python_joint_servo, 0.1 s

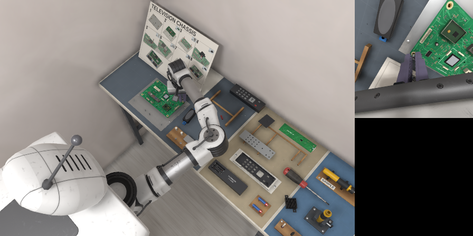R joints 20 99 -95 92 -81 85 -156, 738 237 41, 0 0 -100, -72 69 0, 8. Torso joints 543. Base. Camera 245 -395 1282, 28 41 -87, 70 -71 -10
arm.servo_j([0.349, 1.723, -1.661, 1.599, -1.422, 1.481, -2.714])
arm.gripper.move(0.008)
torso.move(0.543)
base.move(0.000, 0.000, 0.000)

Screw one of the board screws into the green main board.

arm.servo_j([0.348, 1.721, -1.663, 1.596, -1.424, 1.480, -2.715])
arm.gripper.move(0.000)
